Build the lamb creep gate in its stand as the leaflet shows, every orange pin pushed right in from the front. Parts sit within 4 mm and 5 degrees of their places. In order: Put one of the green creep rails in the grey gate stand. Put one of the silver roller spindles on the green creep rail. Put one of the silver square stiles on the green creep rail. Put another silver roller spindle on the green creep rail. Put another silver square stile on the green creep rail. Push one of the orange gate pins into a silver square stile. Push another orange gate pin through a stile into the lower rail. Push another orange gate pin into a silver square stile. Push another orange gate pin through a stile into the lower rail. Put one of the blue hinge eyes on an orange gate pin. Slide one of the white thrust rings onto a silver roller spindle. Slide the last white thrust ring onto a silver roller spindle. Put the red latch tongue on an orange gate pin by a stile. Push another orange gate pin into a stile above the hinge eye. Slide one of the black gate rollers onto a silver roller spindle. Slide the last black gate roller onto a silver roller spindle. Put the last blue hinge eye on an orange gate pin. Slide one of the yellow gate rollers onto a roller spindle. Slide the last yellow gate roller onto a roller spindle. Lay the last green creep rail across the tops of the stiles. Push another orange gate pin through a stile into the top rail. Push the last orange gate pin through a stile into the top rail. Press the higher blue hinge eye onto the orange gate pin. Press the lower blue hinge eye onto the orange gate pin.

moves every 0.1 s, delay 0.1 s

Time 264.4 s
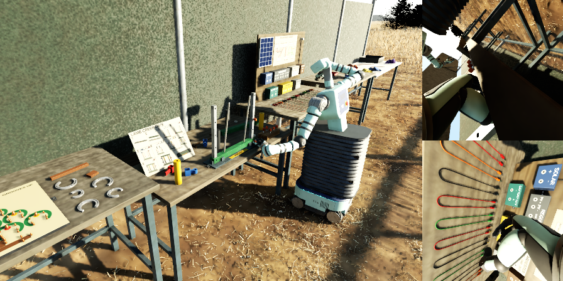C524 R774632907549569553413535535015t514520590i514559592m506536562e833610843 L584711716429499570430500429034t513484605i520437606m506438605e664704698

L513499488
L519497484500500499500
L521493484499500498500
L518486491498499494500
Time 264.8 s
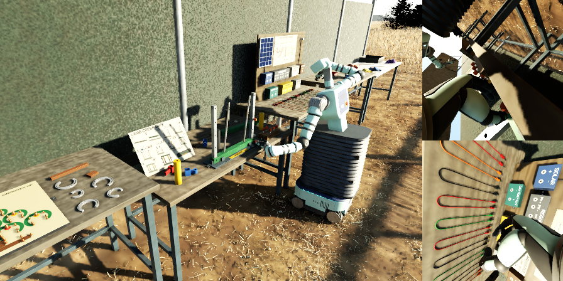C524 R774631907549569553413535536015t514520590i514559592m506536562e833610843 L591710710428501570430500428034t513484605i520438606m506438605e671705693

L513478503496498488500
L510474512494498484500
L508474516493498484500e507500496
L507477518493497485500e503499497
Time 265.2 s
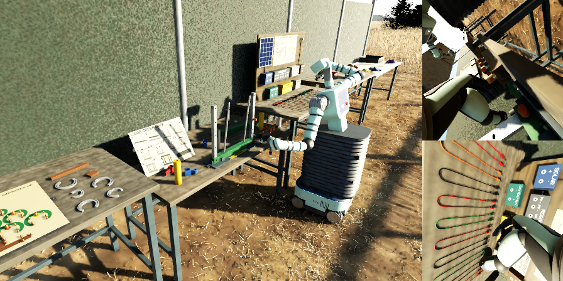C524 R774632908549569553413535536015t514520590i514559592m506536562e833610843 L596700714429524566434508425034t513484605i520438606m506438605e677706690

L506480519492497485500e501498494
L506482521492497484500e497496493
L506484523493497484500
L505487525493497485500
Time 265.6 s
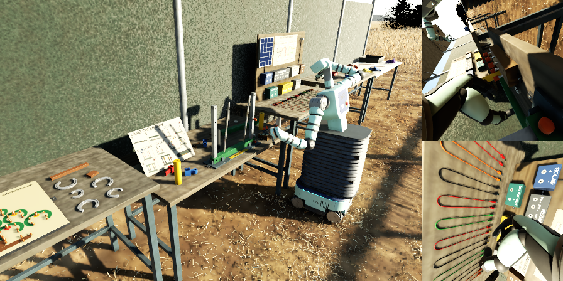C524 R774632908549569553413535536015t514520590i514559592m506536562e833610843 L598694724434549557441513420034t513484605i520438606m506438605e676704687

L505489526492497485500
L505490527492497485500
L505492527491496485500
L505493527491496485500e480489495
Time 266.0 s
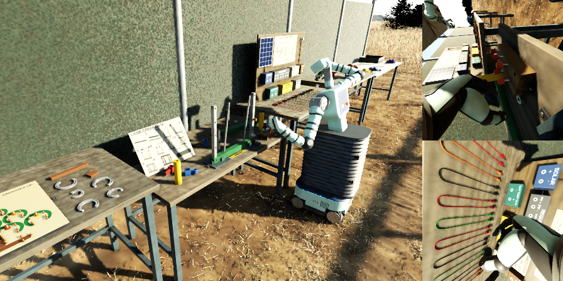C524 R774632908549569553413535536015t514520590i514559592m506536562e833610843 L601691736445570545449514415034t513484605i520438606m506438605e670700683

L506494527492496485500e477488497
L506494528492496485500e475485497
L506495528491496485500e473483499
L507496527491496486500
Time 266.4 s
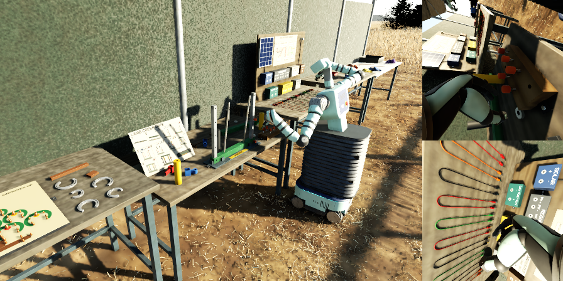C524 R774631908549569553413535536015t514520590i514559592m506536562e833610843 L604689748461587530458512410034t513484605i520438606m506438605e659693682

L508497527491495486500
L509498526492495485500
L510498524492495485500
L512497523491495485500
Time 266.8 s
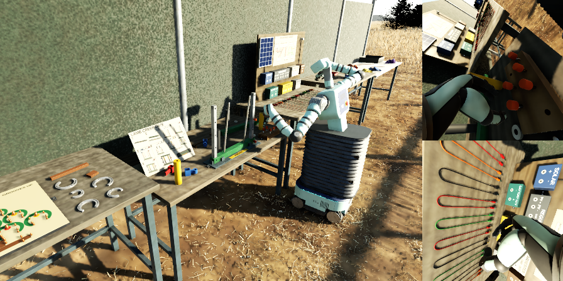C524 R774632908549569553413535536015t514520590i514559592m506536562e833610843 L609690759479597514467507406034t513484605i520438606m506438605e647684683

L513497521491495485500e476481510
L513497516493495487500e482486511
L511497511495496490500
L508497506497498494500
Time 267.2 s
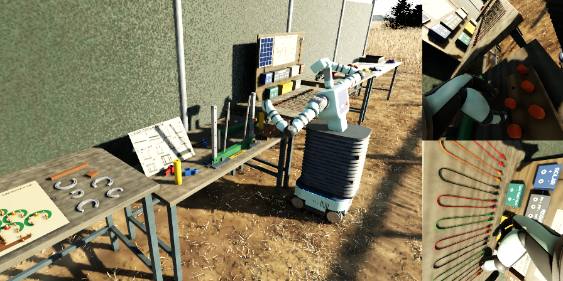C524 R774632908549569553413535535015t514520590i514559592m506536562e834610842 L615689766498600501475500403034t513484605i520438606m506438605e639676686

hold
L501498500
hold
hold
L501509499
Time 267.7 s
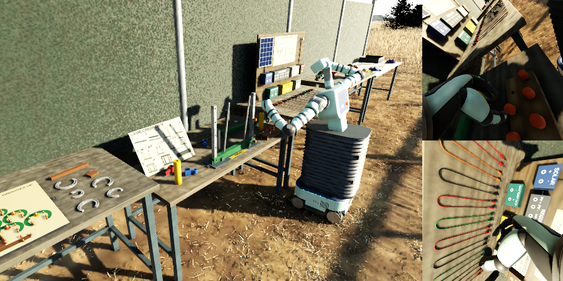C524 R774632908549569553413535536015t514520590i514559592m506536562e834610842 L616689767500600500475500403034t513484605i520438606m506438605e638675687

L501519499
L501520499
L501517499500499500500
L501512499
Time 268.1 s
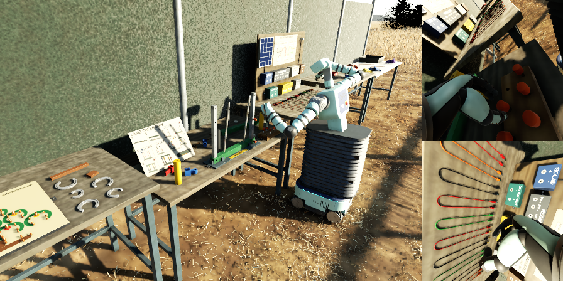C524 R774632908549569553413535535015t514520590i514559592m506536562e834610842 L616698767500600500476500403034t513484605i520438606m506438605e642681687

L501507499e505509504
L501503500e503507504
L500500500
hold
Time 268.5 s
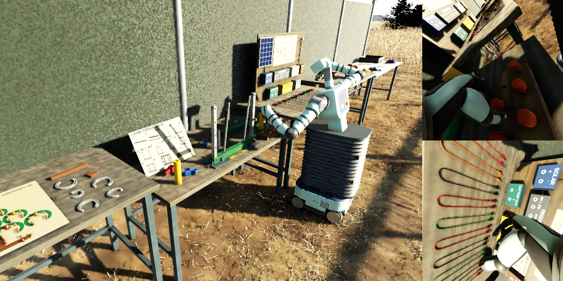C524 R774632908549569553413535535015t514520590i514559592m506536562e834610842 L616700767500600500476500403034t513484605i520438606m506438605e643683688

hold
Lt500496500i500504500m500503500
Lt500494500i500506500m500505500
Lt500494500i500506500
Lt500494500i500506500m500505500
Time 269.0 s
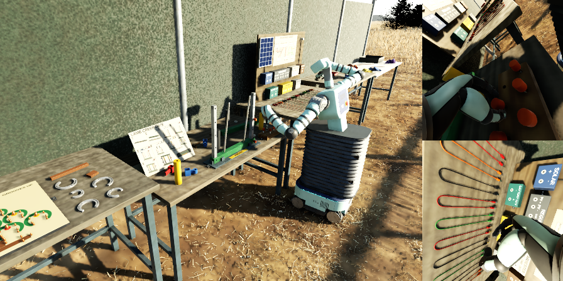C524 R774632908549569553413535535015t514520590i514559592m506536562e834610842 L616700767500600500476500403024t513479605i520443606m506442605e643683688

Lt500495500i500506500m500505500
Lt499495500i500506500m500505500
Lt499495500i500506500m500505500
Lt500499499i500501499m500505500
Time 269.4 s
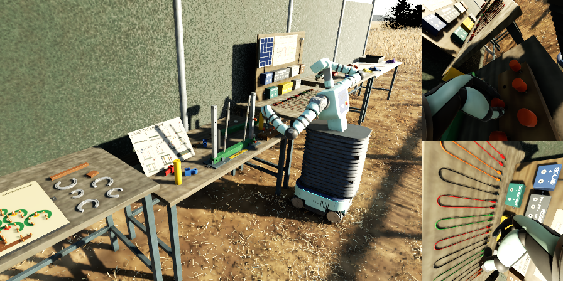C524 R774632908549569553413535535015t514520590i514559592m506536562e834610842 L616700767500600500476500403015t512476605i521449606m506447606e643683688

Lt501494498i499503499m499501499
Lt501489497i499504498m499502498
hold
Lt501491498i499505499m500503499
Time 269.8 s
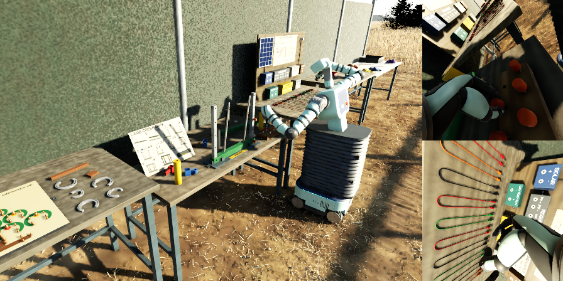C524 R774632908549569553413535535015t514520590i514559592m506536562e834610842 L616700767500600500476500403014t513474605i520449606m505447605e643683688

Lm500504499
L501497499i499506498
L501495499
L500491499t501491497m500504498
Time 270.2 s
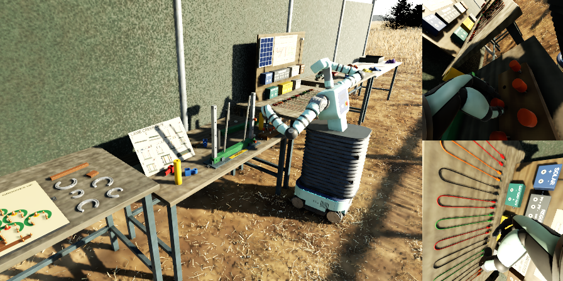C524 R774632908549569553413535535015t514520590i514559592m506536562e834610842 L616699767500600500476500403013t513474605i521449606m505448605e643683688

L500485499
L501478499t501490497
L501472500
L500470500
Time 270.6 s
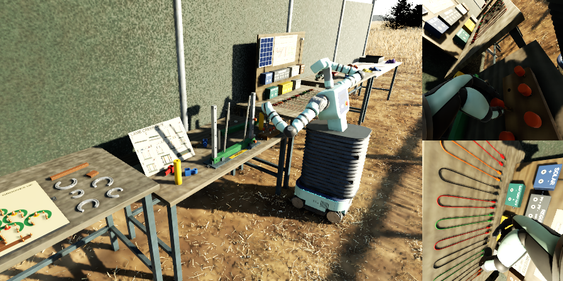C524 R774632908549569553413535536015t514520590i514559592m506536562e834610842 L616691767500600500476500403013t513474604i521449605m505448605e639676686

L500473499t501489497m500504498e490485501
L501483499t501488497i498506498m500505498
hold
hold
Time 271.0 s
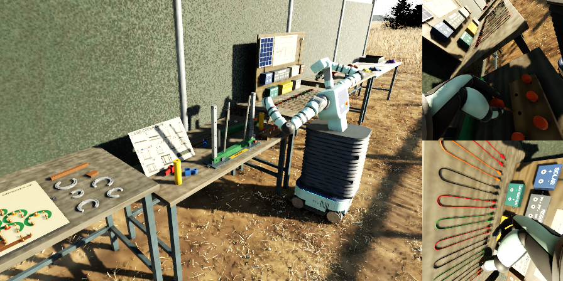C524 R774632908549569553413535536015t514520590i514559592m506536562e834610842 L616683767500600500476500403013t512474605i520449605m505448605e636672686

hold
hold
L503495493503499501500
L505490485506498503500
L505487476509497504500
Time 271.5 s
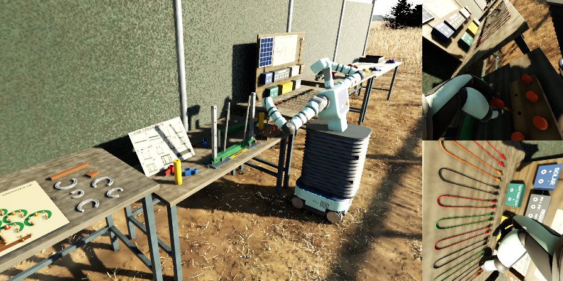C524 R774632908549569553413535535015t514520590i514559592m506536562e834610842 L616682765499600503477503403013t512474605i520449605m505448605e639673683

L504484471512495505500
L501484470513495506500
L498486471513495506500e528521489
L495488472513494505500e527522495
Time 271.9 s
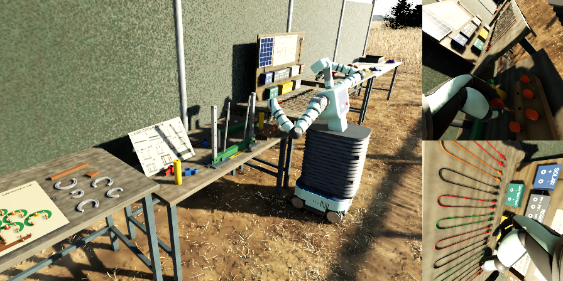C524 R774631907549569553413535536015t514520590i514559592m506536562e834610842 L617676753490597521483519403013t512474605i520449605m505448605e651681674

L493489473513494505500e525521498
L492489475513495505500e522519502
L491491476513495505500
L492494481511496504500
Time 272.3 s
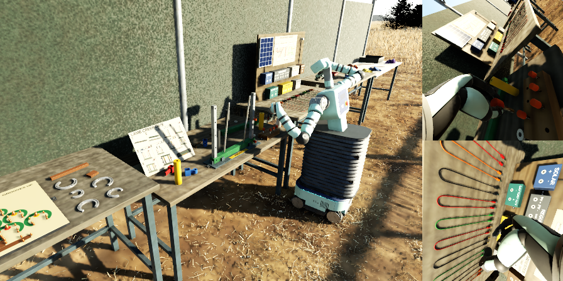C524 R774631907549569553413535536015t514520590i514559592m506536562e834610843 L613671742480590539489538408013t512474605i520449605m505448605e662689674

L494496487507497503500
L497497493504498502500
hold
hold
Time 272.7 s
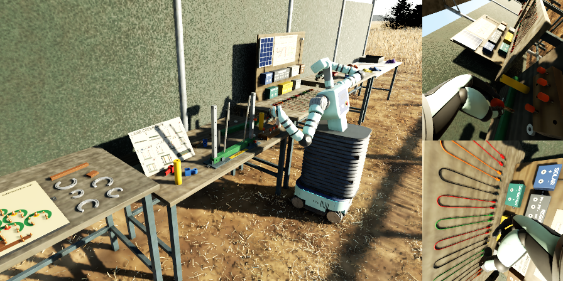C524 R774632907549569553413535535015t514520590i514559592m506536562e833610843 L610670738475584547491547412013t512474605i520449605m505448605e665692676

L501498500499500500500
B498505499
B496514498
B493524498
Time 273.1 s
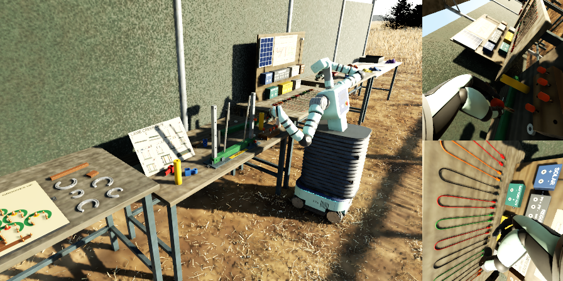C524 R774632907549570552413535535015t514520590i514559592m506536562e833610840 L610670738475585546491546411013t512474605i520449605m505448605e663692673

B490533497
B487541496
B485548495
B484554494
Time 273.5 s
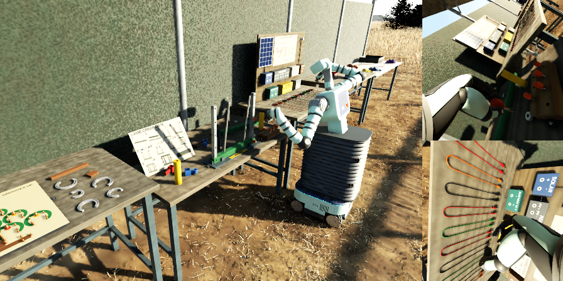C524 R769632891550569552414535536015t514520590i514559592m506536562e826610822 L603670723476585547490546412013t512474605i520449605m505448605e655692657

B483558494
B482561494
B481563493
B481563493
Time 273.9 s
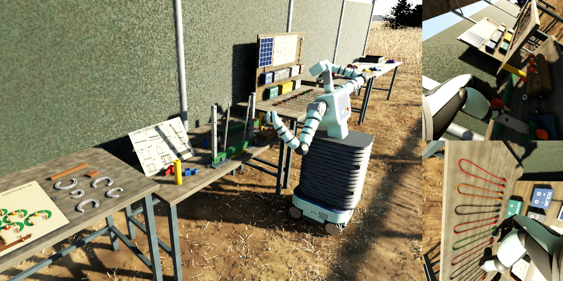C524 R760632865551569551414535538015t514520590i514559592m506536562e816610795 L591670701477585547489546412013t512474605i520449605m505448605e642692633

B481561494
B482558494
B484553494
B486547495
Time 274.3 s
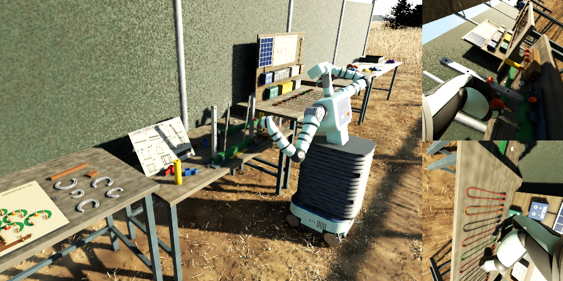C524 R751631839552569550415535540015t514520590i514559592m506536562e806610769 L579670678478585548487546412013t512474605i520449605m505448605e629692611

B488540496
B490533497
B493524498
L502498501 B496513499
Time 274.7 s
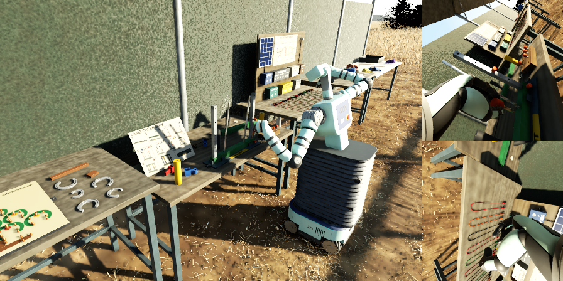C524 R745631823553569550416535541015t514520590i514559592m506536562e800610754 L571670664478585548486546412013t512474605i520449605m505448605e621692598

hold
hold
hold
hold
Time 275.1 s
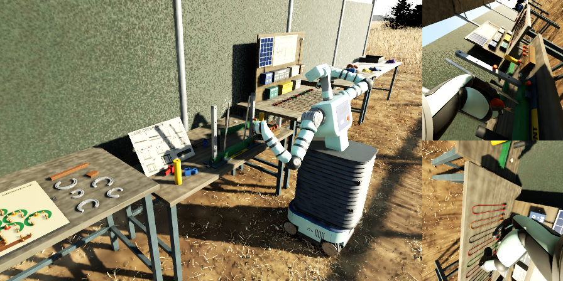C524 R745632822552569549416535541015t514520590i514559592m506536562e800610753 L570670663478585548486546412013t512474605i520449605m505448605e620692597

hold
hold
hold
hold
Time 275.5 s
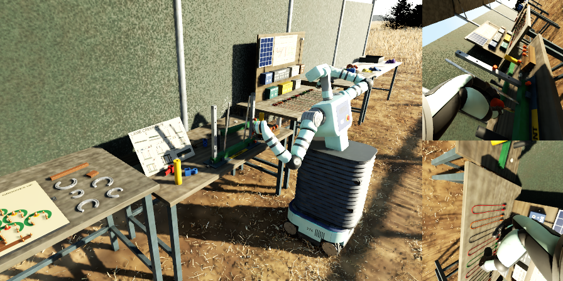C524 R744631821553569550416535541015t514520590i514559592m506536562e800610753 L570670663478585548486546412013t512474605i520449605m505448605e620692597

L494501494503498501500
L486504487507496501500
L479507482512494502500
L474509478515492503500
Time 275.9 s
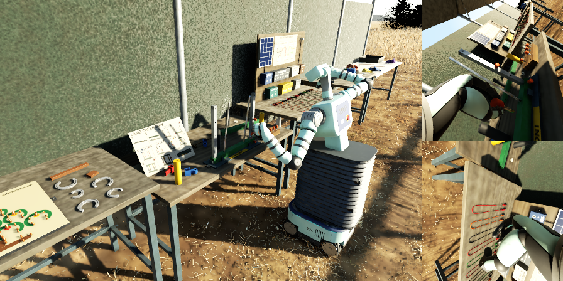C524 R744632821553569549416535541015t514520590i514559592m506536562e800610753 L565672659475581554489553416013t512474605i520449605m505448605e623696600

L472510477515492503500e506517524
L473510478515491503500e502515526
L475511479515491503500
L476510480515491503500
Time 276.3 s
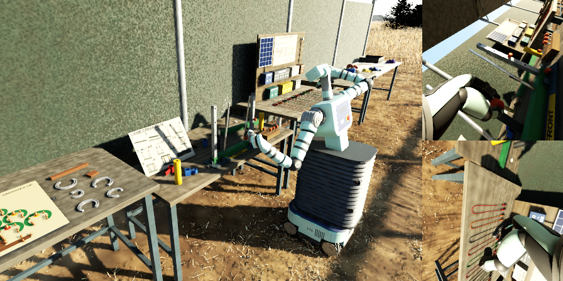C524 R744632821553569549416535541015t514520590i514559592m506536562e800610753 L553676650465565568496571430013t512474605i520449605m505448605e625702610

L477509481516491503500
L478509481516491504500
L478508482515491504500
L478508483515491503500
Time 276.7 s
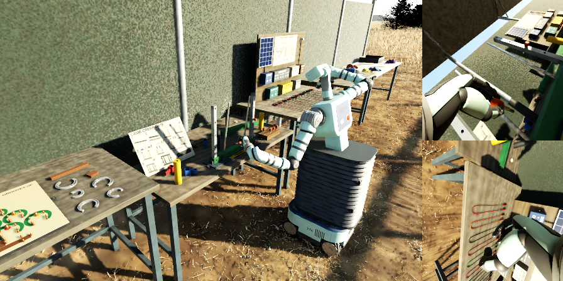C524 R744632821552569549416535541015t514520590i514559592m506536562e800610753 L542680643453545576500586449013t512474605i520449605m505448605e623704618

L479508483516491503500e489501520
L480508484516491503500e488499520
L481508485515491503500e488497516
L481507485515491503500e487496514
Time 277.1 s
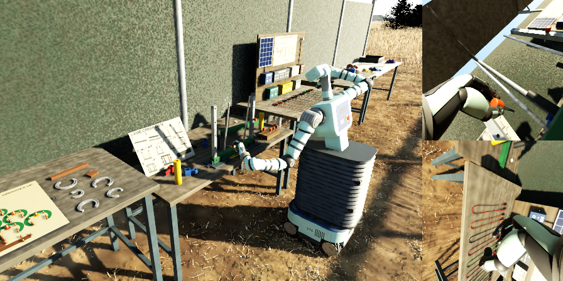C524 R744631821553569549416535541015t514520590i514559592m506536562e800610753 L532684636442524578502596471013t512474605i520449605m505448605e618704626

L481507485516491503500
L482507486515491502500
L486505489512493502500
L491502492509495502500
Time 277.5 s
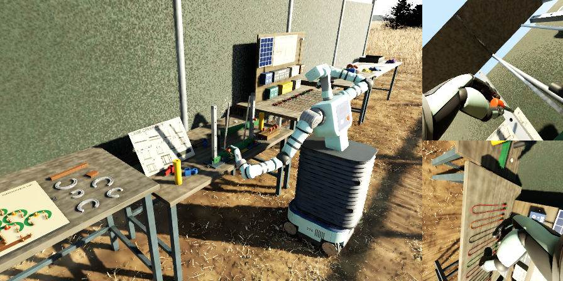C524 R744632821553569549416535541015t514520590i514559592m506536562e800610753 L523687630432504573500600494013t512474605i520449605m505448605e613701630

L496500495
L499499498501499500500
hold
hold
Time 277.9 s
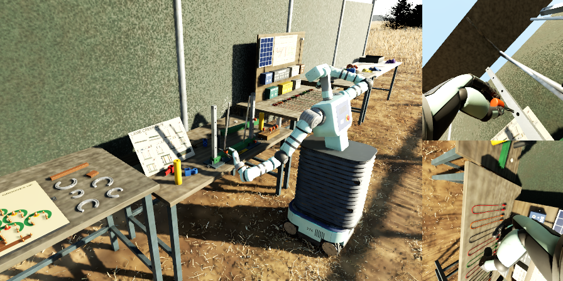C524 R744632821553569549416535541015t514520590i514559592m506536562e800610753 L521688628429499571499600501013t512474605i520449605m505448605e611701630

L497498503
L492498507499500499500
L491498507
L493498506
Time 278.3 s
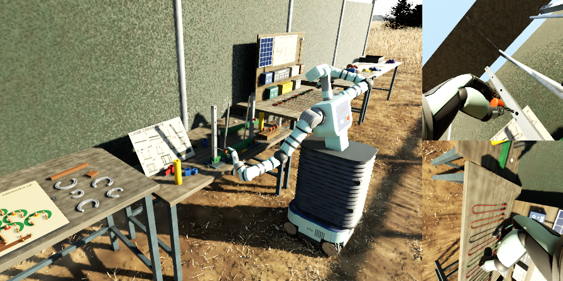C524 R744632821553569549416535541015t514520590i514559592m506536562e800610753 L519688630429500571500600499013t512474605i520449605m505448605e609699631

L495498505
L497499503
L497499503
L497498503
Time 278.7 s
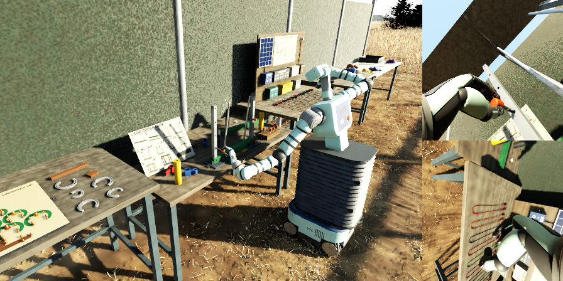C524 R744632821553569549416535541015t514520590i514559592m506536562e800610753 L516688632429500571500600500013t512474605i520449605m505448605e608698631

hold
L500498500
hold
hold
hold
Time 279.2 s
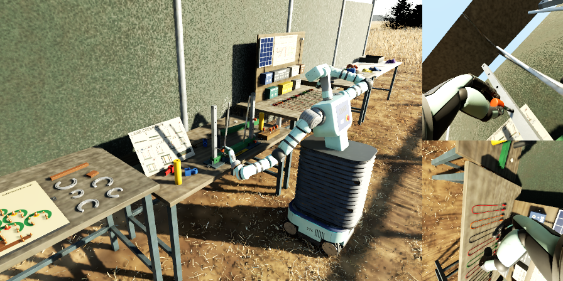C524 R744632821553569549416535541015t514520590i514559592m506536562e800610753 L515688633429501571500600499013t512474605i520449605m505448605e607698632

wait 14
L496498504
L492498509
L490499510
L490499509
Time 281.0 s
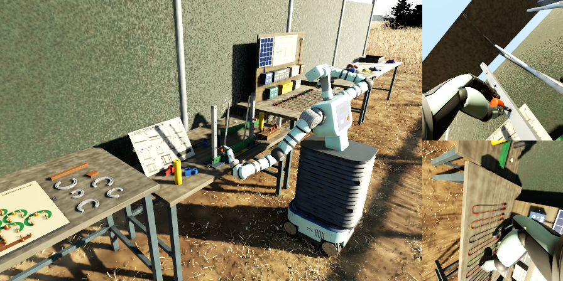C524 R744632821553569549416535541015t514520590i514559592m506536562e800610753 L512688636429500571500600500013t512474605i520449605m505448605e605696633

L491498508
L493498508
L494498506
L496498504
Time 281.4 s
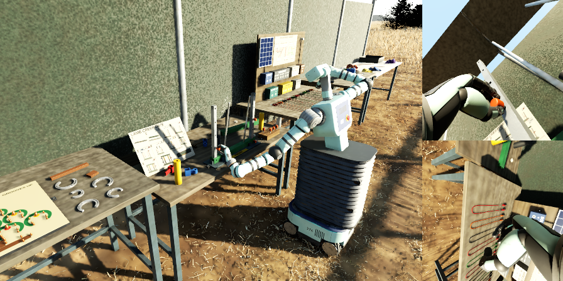C524 R744632821553569549416535541015t514520590i514559592m506536562e800610753 L508688640429500571500600500013t512474605i520449605m505448605e602693633

L498498502
L500498500
hold
hold
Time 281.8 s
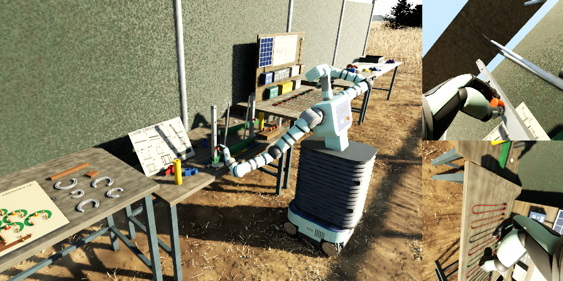C524 R744632821553569549416535541015t514520590i514559592m506536562e800610753 L508688640429501571500600499013t512474605i520449605m505448605e601693634

hold
hold
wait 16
Lt500488497m500504499
Lt500494498i500503499m500502499
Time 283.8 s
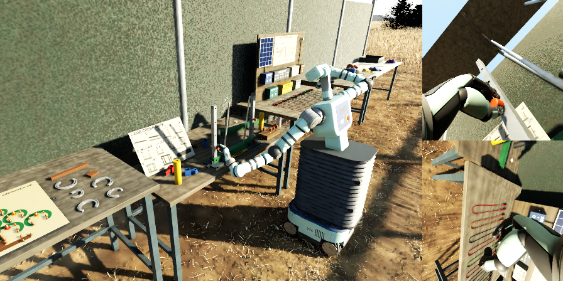C524 R744632821553569549416535541015t514520590i514559592m506536562e800610753 L508688640429501571500600499013t512474605i520449605m505448605e601693634

Lt501500500i500499500m500500499
Lt501501500m500499500
Lt500502500i500498500m500498500
Lt500502500i500498500m500498500
